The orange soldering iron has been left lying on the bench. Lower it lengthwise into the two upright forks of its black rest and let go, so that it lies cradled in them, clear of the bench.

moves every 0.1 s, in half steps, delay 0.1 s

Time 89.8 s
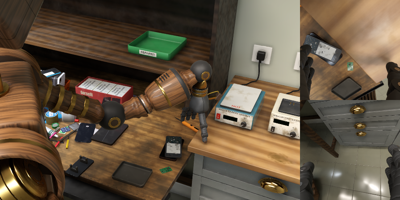C531 R586729409507567574596517476126t500425645i523574647m500574647r477574647e497697356 L549709545500600500533500406126t500576645i523426647m500426647r477426647e473680519

hold
Li500498499r500498499
Li500490495r500490495
Li500486493r500486493
Li500480489r500480489
L500498500i500485491r500485491
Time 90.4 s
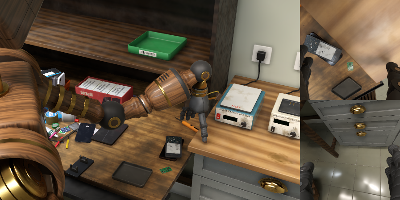C531 R586729409507567574596517476126t500425645i523574647m500574647r477574647e497697356 L549709545500600500533500406126t500576645i523418643m500426647r477418643e473680519

Li500487491r500487491
Li500491493r500491493
R498498501
Lt500499500m500501500
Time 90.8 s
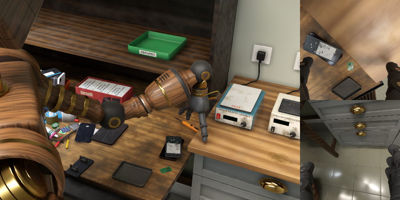C531 R586729409507567574596517476126t500425645i523574647m500574647r477574647e497697357 L549709545500600500533500406126t500576645i523400632m500426647r477400632e473680519

L498500501499502498500t500491500m500509500
L495498504498504494500t500488500m500512500
L490494509497508490500t500489500m500511500
L481488516496514485500t500491499m500511499
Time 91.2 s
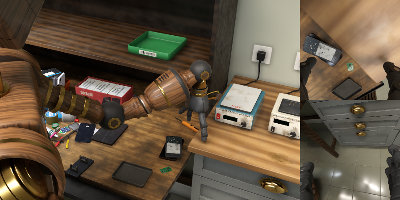C531 R586729409507567574596517476126t500425645i523574647m500574647r477574647e497697356 L549709545502600499531499405116t500568646i523398630m500434647r477398630e472681519

R500498500 L474486520497520480500t500493500m500511500
R501498502 L467484522498526478500t500494500m500511500
L463484523501528475500t500494499m500512499
L462490521503526474500t500493499m500512495
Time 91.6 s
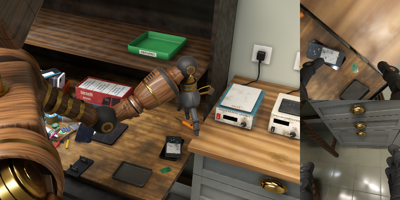C531 R586729409507567574596517476126t500425645i523574647m500574647r477574647e497697356 L544706549516599496517494402094t500559645i523398630m500447647r477398630e464688524

L467500524508524475500t500492499m500512490
R500500500 L475510528510524475500t500491500m500513486
R499500498 L483522530509522473500t500491498m500505493
L491534534510518470500t500491495m500504493
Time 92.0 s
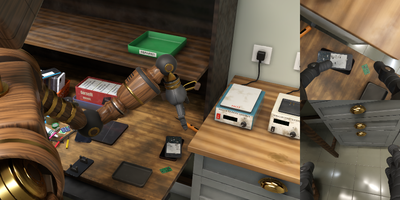C531 R586729409507567574596517476126t500425645i523574647m500574647r477574647e497697357 L538706554534594497496498400069t500551645i523398630m500464637r477398630e450697531

L498542538510514468500t500490492m500502497
R500500500 L501546541509512464500t500490488
L503550547506512463500t500494492
L503556555504510463500t500497494
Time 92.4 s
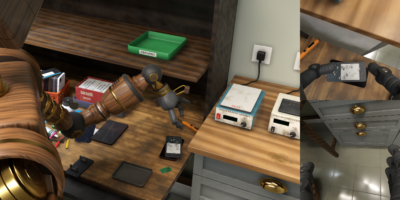C531 R586729409507567574596517476126t500425645i523574647m500574647r477574647e497697356 L537714562555583498485508401052t500539637i523398630m500469631r477398630e433704538

L502558568503506466500t500498497
L502560582502504468500t500498497
L505556594500504477500t500499502m500503499
L511550599500504485500t500498502i500501501m500506498r500501501
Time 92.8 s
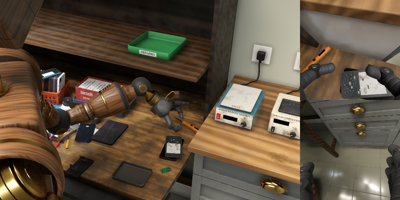C531 R586729409507567574596517476126t500425645i523574647m500574647r477574647e497697356 L539726577574567496481514403048t500534630i523398630m500469631r477398630e419704545

L517538593500506494500t500500501i500499499m500501500r500499499
L522530579501508498500t500499498m500498501
L521520561502508499500
L516514541504506501500m500498500
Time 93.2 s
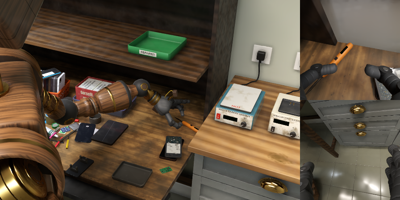C531 R586729409507567574596517476126t500425645i523574647m500574647r477574647e497697356 L542735596578562492477516404044t500533631i523399630m500471630r477399630e427696551

L509508526504504501500t500500499
L506506515502502501500
L502502508
hold
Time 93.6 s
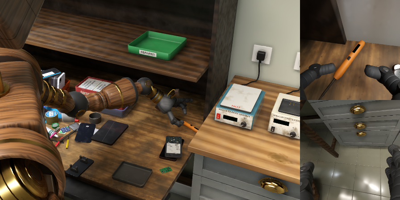C531 R586729409506567574596517476126t500425645i523574647m500574647r477574647e497697357 L545738603577563490473518405046t500533629i523399630m500469631r477399630e436690553

L502498499
L504498499
R500498500
hold
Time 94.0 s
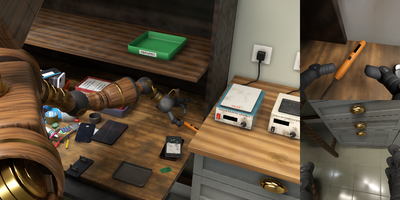C531 R586729409507567574596517476126t500425645i523574647m500574647r477574647e497697356 L545738604577563490473518405046t500533629i523399630m500469631r477399630e437689553

hold
hold
L493500504
hold
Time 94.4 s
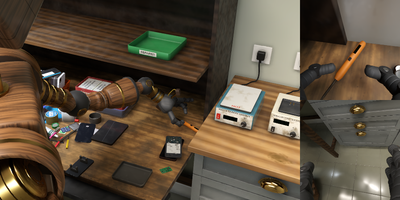C531 R586729409507567574596517476126t500425645i523574647m500574647r477574647e497697356 L545738604577563490473518405046t500533629i523399630m500469631r477399630e437689553

L496498501
hold
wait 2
R500502500 L500498500
R500506500e500508500 Le498508501
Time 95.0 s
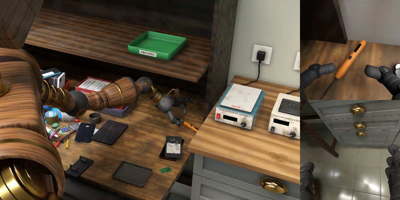C531 R586729409507567574596517476126t500425645i523574647m500574647r477574647e497697356 L544738604577563490473518405046t500533629i523399630m500469631r477399630e436690553

R500510500e500514500
R500516500e499518498 Le495518504
R500520500e500520500 Le495520504
R498524501e500526500 Le493524504
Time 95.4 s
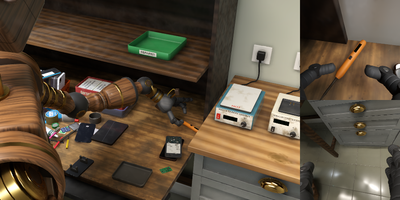C531 R586732409507567574596517476126t500425645i523574647m500574647r477574647e497700356 L545738604577563490473518405046t500533629i523399630m500469631r477399630e435692554

R498526501e499530498 Le493528506
R498530499e499532498 L498496499e493530506
R499534498e500534500 Le494532508
R501538502e501538502 Le494534508
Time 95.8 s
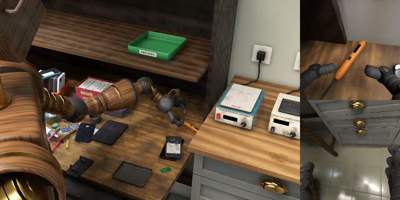C531 R585738409507567574596517476126t500425645i523574647m500574647r477574647e497706356 L545738603577563490473518405046t500533629i523399630m500469631r477399630e434698554

R501538504e501540502 Le494534508
R501540502e501540502 Le496534507
R500540500e500540500 Le498532509
R499542498e500540500 Le498532509
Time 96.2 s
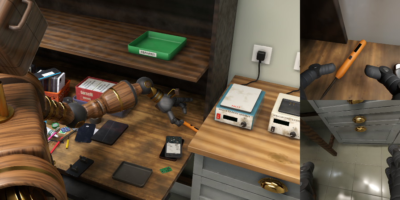C531 R586747409507567574596517476126t500425645i523574647m500574647r477574647e497714357 L544738604577563490473518405046t500533629i523399630m500469631r477399630e433706556

R499544498e499540498 Le498532509
R499544496e498542499 Le500532508
R499542498e499542498 Le502530508
R499540498e500542500 Le502530508
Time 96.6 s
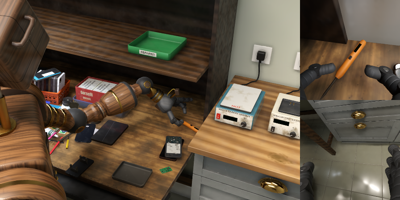C531 R586758409507567574596517476126t500425645i523574647m500574647r477574647e497726357 L544738604577563490473518405046t500533629i523399630m500469631r477399630e432715558

R500538500e500542500 Le502530508
R500536500e499542498 Le504530507
R498534501e499542498 Le504530507
R498530501e499538498 Le504526507
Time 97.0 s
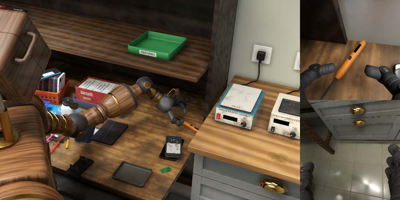C531 R586765409507567574596517476126t500425645i523574647m500574647r477574647e497733357 L544738604577563490473518405046t500533629i523399630m500469631r477399630e433720560

R500526500e500530500 Le505522505
R500522500e500524500 L500500500e503516503
R500520500e500520500 Le503514503
R500516500e500516500
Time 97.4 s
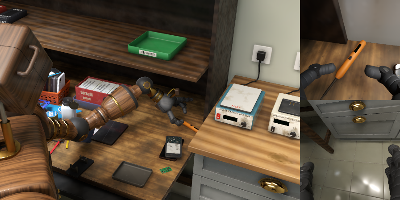C531 R586771409507567574596517476126t500425645i523574647m500574647r477574647e497740356 L545738604577563490473518405046t500533629i523399630m500469631r477399630e433725561

R500510500e500510500 L500500500
R500504500e500506500
R498500499 L498498499
hold
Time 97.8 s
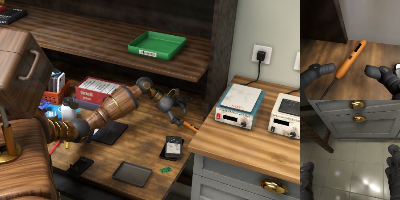C531 R586774409506567574596517476126t500425645i523574647m500574647r477574647e497742357 L544738604577563490473518405046t500533629i523399630m500469631r477399630e433726561

hold
hold
hold
L510502499500502500500t500497500m500505500
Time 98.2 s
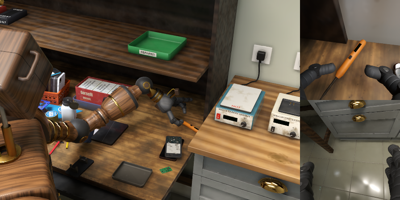C531 R586774409507567574596517476126t500425645i523574647m500574647r477574647e497742356 L544738604577563490473518405046t500533629i523399630m500469631r477399630e433727561

L519506501501506502500
L524510504501516504500t500497500m500505500
L526512505504524505500t500497499m500502499
L526516503504528505500t500493498i500501500m500507497r500501500
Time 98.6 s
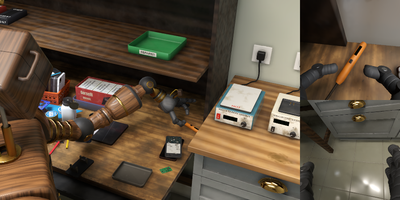C531 R586774409507567574596517476126t500425645i523574647m500574647r477574647e497742356 L548739604575564485467517407039t500531629i523399630m500474630r477399630e439723560

L521522502502526506500t500499500i500499499m500501500r500499499
L516528500501518504500t500496499i500500499m500506499r500500499
L510532499t500501501i500496497m500499502r500496497
L504532499t500497499i500498498m500505499r500498498
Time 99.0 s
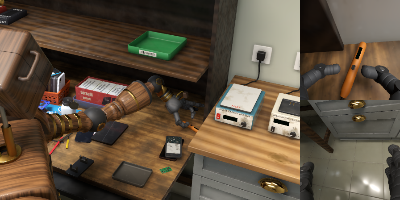C531 R586774409507567574596517476126t500425645i523574647m500574647r477574647e497742356 L553744604569567473450517415032t500527628i523401633m500477629r477401633e452711560

L500526500t500499500i500496496m500497501r500496496
L498518501501500502500t500499500
L498510501i500497498m500497501r500497498
Li500498498r500498498
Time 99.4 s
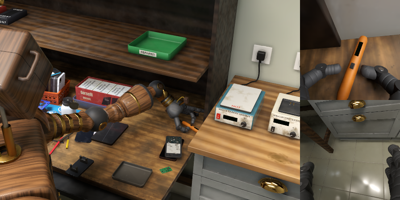C531 R586774409507567574596517476126t500425645i523574647m500574647r477574647e497742356 L553750604569567473449517415030t500526628i523402633m500478630r477402633e453710559

Lt500500501i500496496r500496496
L501506502
hold
hold
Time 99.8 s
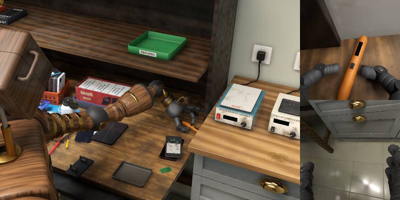C531 R586774409507567574596517476126t500425645i523574647m500574647r477574647e497742356 L553750604569567472449517415031t500525628i523399630m500477630r477399630e453710559

Lt500498501m500502500
Lt500495500m500505500
hold
Lt500496500m500505500
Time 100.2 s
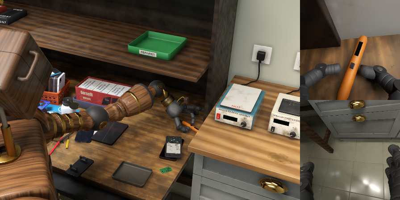C531 R586774409507567574596517476126t500425645i523574647m500574647r477574647e497742356 L553750604569567472449517415026t500523629i523398629m500479630r477398629e453709559

Lm500505500
L501504502t500497500m500505500
Lt500497500m500505500
Lt500496500m500505500
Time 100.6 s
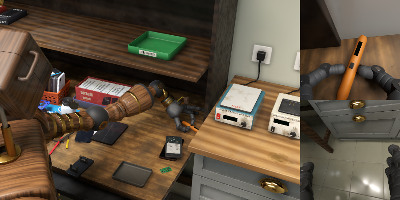C531 R586774409507567574596517476126t500425645i523574647m500574647r477574647e497742356 L553750604568567472449517415018t500520629i523398629m500485630r477398629e454709559

Lt500496500m500505500
Lt500500499m500502499
Lt500497498i500503503m500507496r500503503
Lt500494496i500505505m500512492r500505505
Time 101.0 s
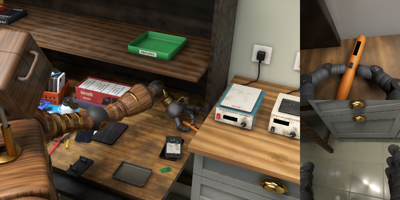C531 R586774409507567574596517476126t500425645i523574647m500574647r477574647e497742356 L553750604569567473449517415014t500519629i523398629m500487631r477398629e454710559

Lt500492496i500506505m500513492r500506505
L498498501t500490496i500506505m500513493r500506505
L498490501i500506505r500506505
L498472501t500493497i500507505m500510496r500507505
